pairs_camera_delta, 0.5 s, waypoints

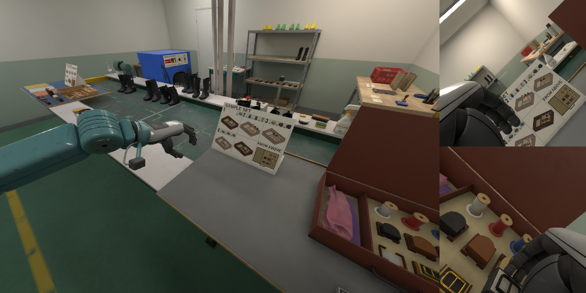R 647 314 349, 0 80 60, 59 -49 64, 30, tips 14 25 124, 21 69 125, 4 71 125. L -108 5 470, 28 53 80, -62 74 -27, 41, tips 15 -19 124, 21 -75 125, 4 -75 125. Base. Head 0 37. Camera 592, 0 -80 -60

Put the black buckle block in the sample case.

R: position x=+13 y=+18 z=+0 rotation rx=+0.0 ry=+0.1 rz=+0.0 grip=-14 thumb thumb_x=+3 thumb_y=+14 thumb_z=-3 index index_x=-1 index_y=-10 index_z=-3 middle middle_x=-1 middle_y=-4 middle_z=-1 | L: position x=+0 y=+0 z=+0 grip=+1 thumb thumb_x=+0 thumb_y=-1 thumb_z=+0 index index_x=+0 index_y=+1 index_z=+0 middle middle_x=+0 middle_y=+0 middle_z=+0 | base forward=+0 left=+0 turn_left=+0.0 | head pan=+0.1 tilt=+0.0
